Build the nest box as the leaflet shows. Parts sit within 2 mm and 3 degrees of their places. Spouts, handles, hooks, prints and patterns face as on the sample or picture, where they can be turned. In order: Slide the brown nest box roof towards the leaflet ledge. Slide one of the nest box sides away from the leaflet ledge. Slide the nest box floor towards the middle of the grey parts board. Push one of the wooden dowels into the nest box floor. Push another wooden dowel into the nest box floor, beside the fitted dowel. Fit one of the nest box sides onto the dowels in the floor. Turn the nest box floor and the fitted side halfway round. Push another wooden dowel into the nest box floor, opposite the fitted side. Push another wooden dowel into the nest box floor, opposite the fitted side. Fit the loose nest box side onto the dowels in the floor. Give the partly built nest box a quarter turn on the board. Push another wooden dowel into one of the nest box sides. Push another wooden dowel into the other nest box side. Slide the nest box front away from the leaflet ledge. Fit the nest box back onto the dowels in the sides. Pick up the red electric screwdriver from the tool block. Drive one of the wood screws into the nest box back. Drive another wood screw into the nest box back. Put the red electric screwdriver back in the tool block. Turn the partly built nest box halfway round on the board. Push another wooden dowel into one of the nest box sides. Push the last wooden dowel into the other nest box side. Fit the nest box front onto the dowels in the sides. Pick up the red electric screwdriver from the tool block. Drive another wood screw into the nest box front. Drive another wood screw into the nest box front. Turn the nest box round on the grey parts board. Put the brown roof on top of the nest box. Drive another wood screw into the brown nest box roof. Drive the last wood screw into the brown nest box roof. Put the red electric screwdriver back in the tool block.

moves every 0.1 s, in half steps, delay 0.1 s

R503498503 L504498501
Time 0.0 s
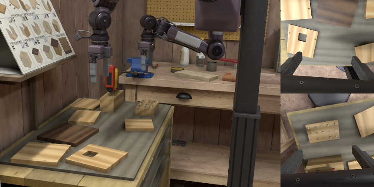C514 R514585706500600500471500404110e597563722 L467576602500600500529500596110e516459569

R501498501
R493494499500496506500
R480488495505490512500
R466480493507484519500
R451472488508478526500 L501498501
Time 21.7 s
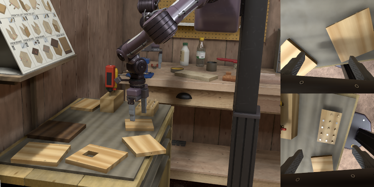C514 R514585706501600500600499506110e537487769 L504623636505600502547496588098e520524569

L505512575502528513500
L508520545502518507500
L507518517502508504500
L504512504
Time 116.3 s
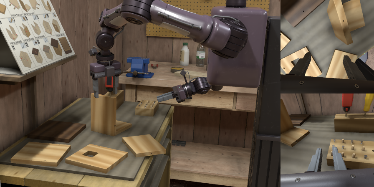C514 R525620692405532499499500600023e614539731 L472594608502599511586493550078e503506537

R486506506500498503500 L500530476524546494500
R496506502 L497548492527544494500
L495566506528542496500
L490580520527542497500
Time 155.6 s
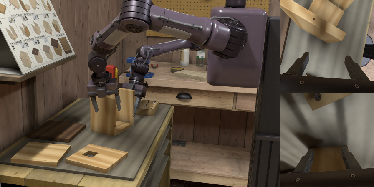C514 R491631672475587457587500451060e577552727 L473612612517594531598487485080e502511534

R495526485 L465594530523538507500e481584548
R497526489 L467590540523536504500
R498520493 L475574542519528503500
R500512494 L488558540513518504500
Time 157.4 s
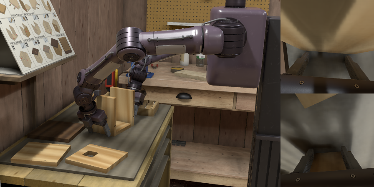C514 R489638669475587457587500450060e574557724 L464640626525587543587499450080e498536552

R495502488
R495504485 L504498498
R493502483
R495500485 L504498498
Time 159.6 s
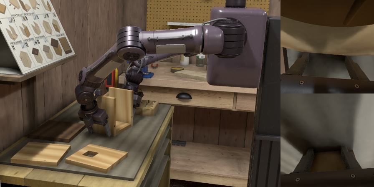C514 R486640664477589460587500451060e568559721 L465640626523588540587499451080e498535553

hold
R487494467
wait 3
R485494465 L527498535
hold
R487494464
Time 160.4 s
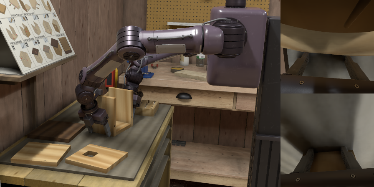C514 R486640664477589460587500451060e568559721 L465640626523589540587499451080e498535553

R485494463 L529496537
hold
hold
R485492463
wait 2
R487494464 L527496535
R488494468 L524496530
R492492474 L519498520
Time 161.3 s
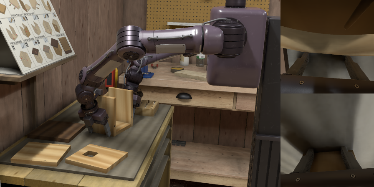C514 R486640664478589460587500451060e568559721 L465640626523589540587499451080e498535553

R496492480 L516498509
R501490490 L514490494504498496500
R506486500 L514478478498492496465
R512480514499498504500 L519460455490480496500
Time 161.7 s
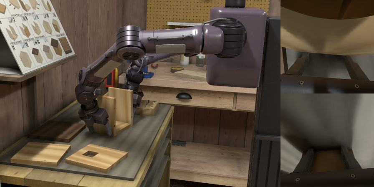C514 R486639663476587457587500451060e569559721 L466638625524588541588498452080e498535551

R518476525505492507462 L524442441483470495500e501448439
R520474526512484514500 L530424443479462497500e508436440
R518474525519476520500 L530414449476460497500e513434450
R517476523524470524500 L524408465476458497500
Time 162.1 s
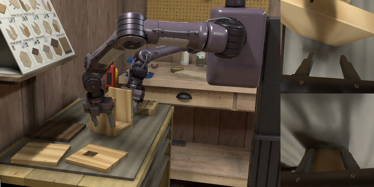C514 R489634669473588461591510459049e574555725 L471625614517592534597492475050e499524537

R517478523525468526500 L516406482477458496500
R515478522525468526500 L511408502479456497500
R514478521527468524500 L508414521481454497500
R515478519530468524500 L508426539483454498500e500464554
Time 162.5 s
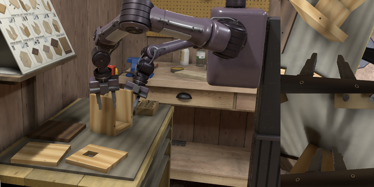C514 R493629674463588471593535490022e582550729 L474602612508597522598488515045e502510534

R517478518530468524500 L506442554483454498500e498470574
R515476516530468524500 L509460567486454498500e498484587
R515476516531468525500 L513476576487454499500
R515478516532470524500 L517488583487454499500
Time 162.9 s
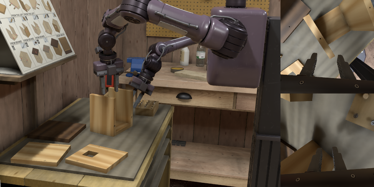C514 R496624678454587480585549518022e588546731 L475594625504599514589490545045e502506546

R515480516534472522500 L525494589489452498500
R514480515534472522500 L528498595490452499500e528498625
R512482516534472522500 L526500596489454501500e542502632
R515486519537474522500 L526502588490460502500e546520622
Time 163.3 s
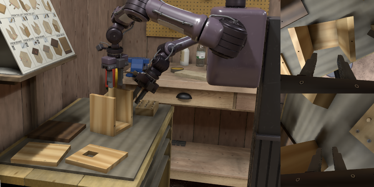C514 R498620682443581490569554549022e596542733 L480593645501600505567495574045e505506570

R515488522538474521500 L525512574493468502500
R515490522538474521500 L515516546496480502500
R517492523538472521500 L510516519499490501500
R521496527538472521500 L503508503
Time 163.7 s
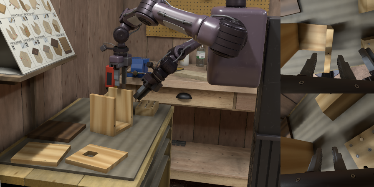C514 R502618687431573500548546575022e604538733 L484595660500600500550500587045e514511591

R526496531538474521500 L503502497
R535498536538474521500
R542500537538472521500
R549500538538472521500
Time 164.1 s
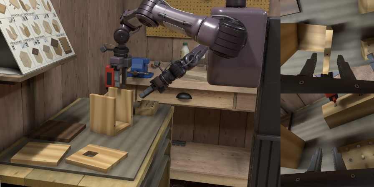C514 R509618696420560504523524594022e614531732 L484596660500600500549500587045e514512592

R553500537536474519500
R543504530532478518500
R528510523525484514500
R511514512515490508500
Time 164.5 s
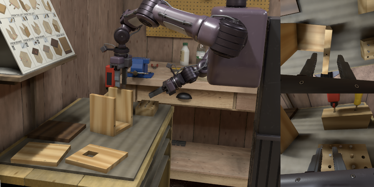C514 R518619703413549503506505600022e617527731 L484596660500600500549500587045e514512592

R496514502507496504500
hold
R499500499
hold
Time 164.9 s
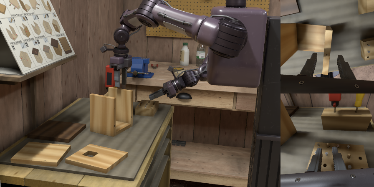C514 R518622704412547502503500600022e615530731 L484596660500600500549500587045e514512592

hold
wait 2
L501500496
L503500494
hold
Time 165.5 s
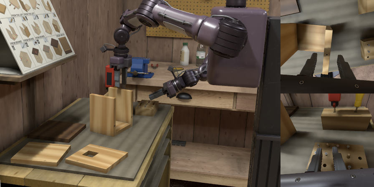C514 R518622704412547503503500600022e616530731 L484596660500600500549500587045e514512592

hold
hold
L501504496
L501512496
L501522496500498500500
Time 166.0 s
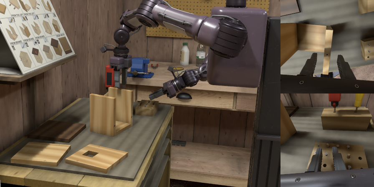C514 R518622704412547503503500600022e616530731 L484597660500600500549500587045e514513592

L501528496
L501530496
L503528497
L503522497
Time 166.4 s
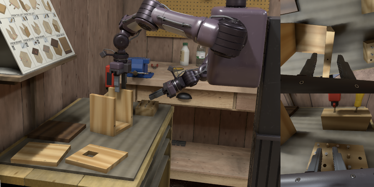C514 R518622704412547503503500600022e616530731 L484603660500600500549500587045e513516592

L504514496500500500460
L504504496500500500460
L503500497500500500460
hold
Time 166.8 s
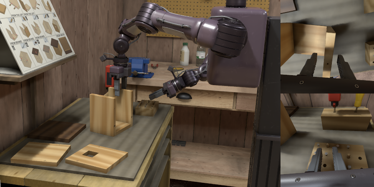C514 R518622704412547503503500600022e616530731 L484606660500600500549500587045e513518593

L501498496500500500467
hold
L503498494
hold
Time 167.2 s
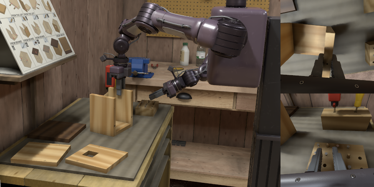C514 R518622704412547503503500600022e616530731 L484606660500600500549500587016e513518593

L504498496500502500500
L508498494500508500500
L515498492501518499500
L525498490501534499500
L533498487501546499500
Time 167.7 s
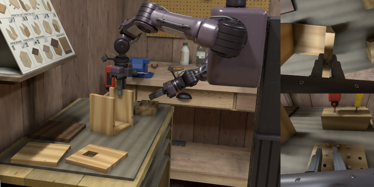C514 R518622704412547503503500600022e616530731 L485606659500600500554500584015e513517592

L536498484501552499500
L536498481501554499500
L534498480501554499500
L531498477500554500500
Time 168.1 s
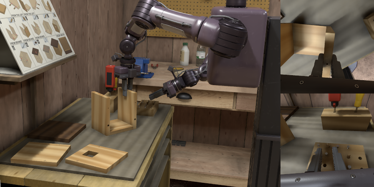C514 R518622704412547502503500600022e616530731 L492606656500600500582500558015e510513587

L527498476500556500500e499474483
L521498473501556499500
L520498472500554500500
L517498472500554500500
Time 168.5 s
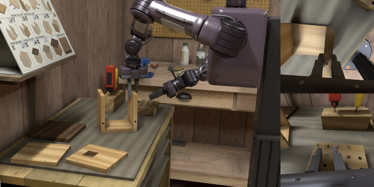C514 R518622704412547502503500600022e616530731 L498606652500600500598500519015e509508582

L513498474500554500500
L510498474500554500500
L506498476500554500500e505476491
L504498477500548500500e507478493
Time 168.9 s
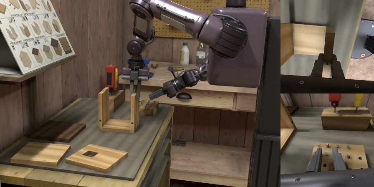C514 R518622704412547502503500600022e616530731 L501606646500600500597500477015e509504578

L502498483500536500500e504486496
L502498489500524500500e503492497
L501498493500512500500
hold
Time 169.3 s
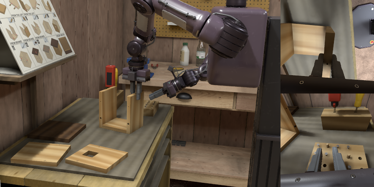C514 R518622704412547503503500600022e615530731 L501606643500600500586500450015e510499577

hold
L501498499500500500530
hold
hold
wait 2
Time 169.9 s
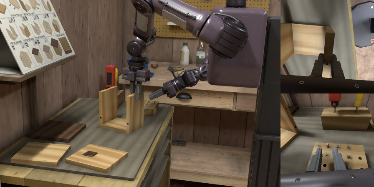C514 R518622704412547503503500600022e616530731 L501606643500600500586500449018e510499577

hold
hold
hold
L503496497
L503488497
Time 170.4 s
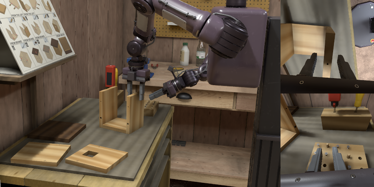C514 R518622704412547503503500600022e616530731 L501606643500600500586500449045e510499577

L503476497
L501458496
L501446496
L503454497
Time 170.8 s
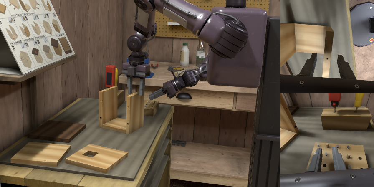C514 R518622704412547503503500600022e616530731 L501598643500600500586500449045e511495574

L503468497
L501484499
L501494499
hold
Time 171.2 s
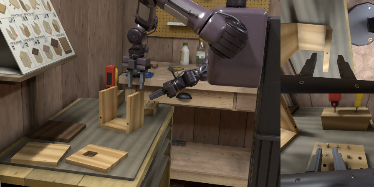C514 R518622704412547503503500600022e616530731 L501594643500600500586500449045e512493574

hold
hold
R503492497e501494499 L503492497e503490505
R501480499e501482499 L503480497e503478505
R501464499e500468500 L501466499e502468504
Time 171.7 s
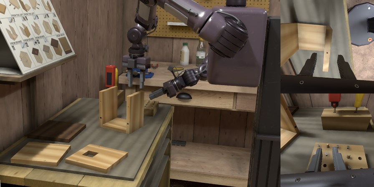C514 R518620704412547502503500600022e616529731 L501593643500600500586500449045e512492574

R503456497e500458500 L500456497e500462503
R503446497e503450500 L501446496e501454501
R501444499e504450498 L503444497e501454501
R501452499e500456500 L503452497e502458504
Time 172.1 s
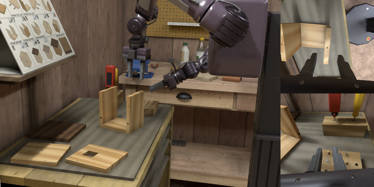C514 R518610704412547503503500600022e616520731 L501582643500600500586500449045e513483573

R501458496e497462500 L501460499e502462504
R501464496e497466500 L501464499e500464506
R501460499e500462500 L500458497e500462503
R501458499e500460500 L501458496e500462503
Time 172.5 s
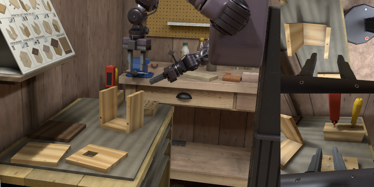C514 R518601704412547503503500600022e617511731 L501573643500600500586500449045e513474573

R503460497e499462501 L503460497e500462503
R501458496e499462501 L503460497e499462504
R501456496e499460501 L503458497e499460504
R503458497e496460502 L503458497e499460504
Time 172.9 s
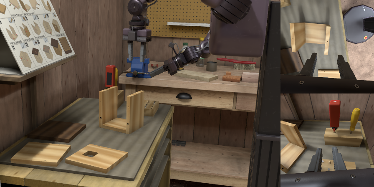C514 R518591704412547503503500600022e617500731 L501563643500600500586500449045e513462573

R501468499e493466502 L503468497e499464507
R501482499e493480502 L503480497e499478507
R501492499 Le499496504
L500498497
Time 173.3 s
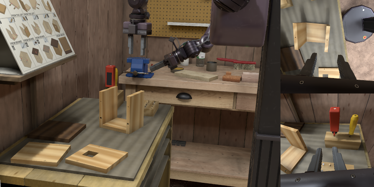C514 R518587704412547502503500600022e616495731 L501558643500600500586500449045e512457574

hold
hold
hold
B500498500
L503498497 B501490499
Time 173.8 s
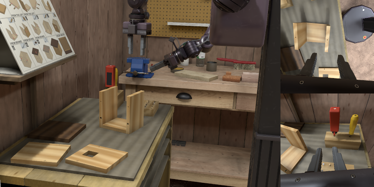C514 R518586704412547503503500600022e616495731 L501559643500600500586500449045e512457574

B503479497
B504467495
B505459494
B505456493
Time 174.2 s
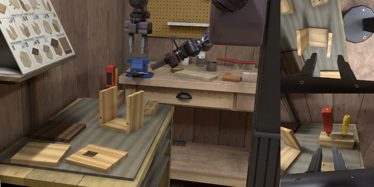C514 R520586718412547504504499600022e619495744 L502558656500600500586500448045e514458588

B505458493
B504464495
B503473497
B502485498
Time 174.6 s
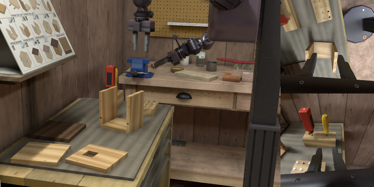C514 R524587736412547505506500600022e622495758 L506559675500600499585500447045e515457603

hold
hold
hold
hold
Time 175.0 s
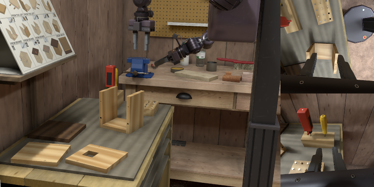C514 R524586736412547505506500600022e623495761 L505558675500600500585500447045e515457606

hold
hold
hold
hold
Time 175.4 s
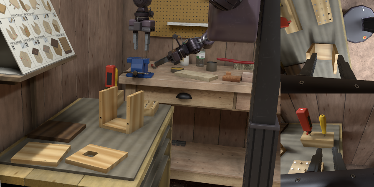C514 R525587738412547505506500600022e623495761 L506559677500600500585500447045e515457607

hold
hold
R501510487500496500500 L500506482503500500460
R499526477500492500500 L498518466504500498460
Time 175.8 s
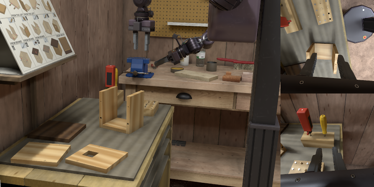C514 R524586737412547505505500600022e623495761 L506559676500600500585500447045e515457607

R495544458500486500500 L491532438505502497460
R493558439501480499500 L486544414508502497500
R492568428501476499500 L478552402511500494460e470522411
R493572427500476500500 L473558401511500491500e475526411
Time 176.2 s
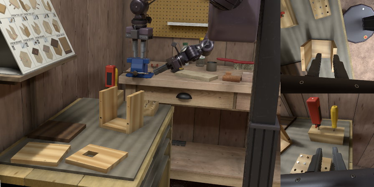C514 R523597727412547494493500600022e618503762 L503567662502600505584501446018e509460594

R493574430500476500500 L471562407512500489500e478540408
R491572433500476500500 L468564412514500488500e476574398
R487564443500480500500 L466566418512498487500e482592398
R485556454500486500500 L466572418512496484500e494590411
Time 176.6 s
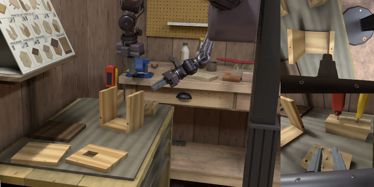C514 R520614712414547478475500597022e609518760 L496581642511598515584499446000e504470572

R484538470500492500500 L470580422515496484500e503588425
R486520485 L478586432518496483500e508584440
R494508495 L490594445519496488500e509576457
L497602462519496490500e511584472
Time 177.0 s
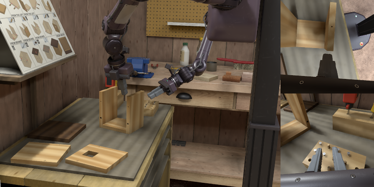C514 R517621707416547474470500596022e603526757 L489600626523594527585494448000e504489554

R503498500 L502606480518496495500e508586491
L505606494518496498500e507576507
L509590508516498501500e504562520
L512572516511498502500e503552524
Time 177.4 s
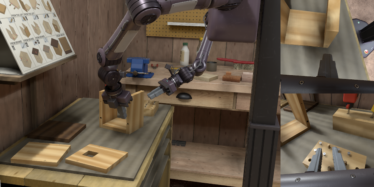C514 R517621707416547474470500596022e603527757 L490623622526588540586497450000e507507551

L511544521e500534521
L509520514
L505506507
hold
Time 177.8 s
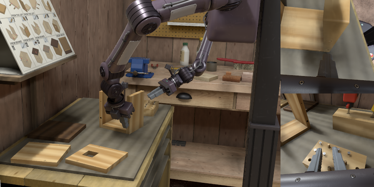C514 R517622707416547474470500596022e603527757 L492632626525587543587500450000e507514555

L501498499
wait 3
L503498500
R503500500 L501498501
hold
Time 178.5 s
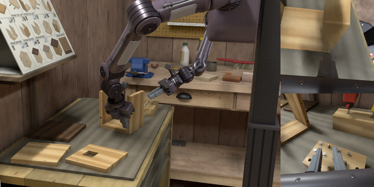C514 R517622707416547474470500596022e603527757 L492632626525587543587500450000e507515555

hold
R501498499
hold
R499498499
R491500498
R480504493
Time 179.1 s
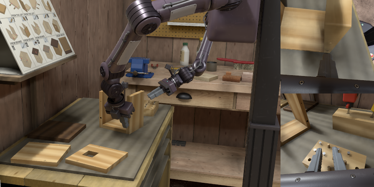C514 R517622707416547474470500596022e603527757 L492632626525587543587500450000e507515555

R468508490
R463510491
R464510489
R473514492
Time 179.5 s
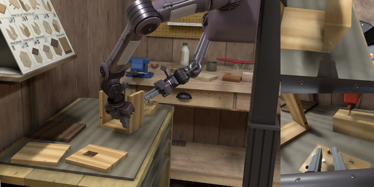C514 R509624705416547474470500596022e598531754 L491632626525587543587500450000e507515555

R483516495
R493516496
R499512499
R501508499500500500478
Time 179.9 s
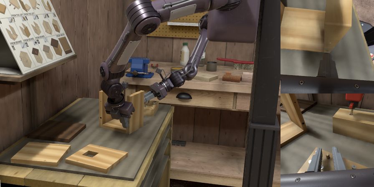C514 R506627704416547474470500596022e596534753 L492632626525587543587500450000e507515555

R501502499
hold
hold
hold
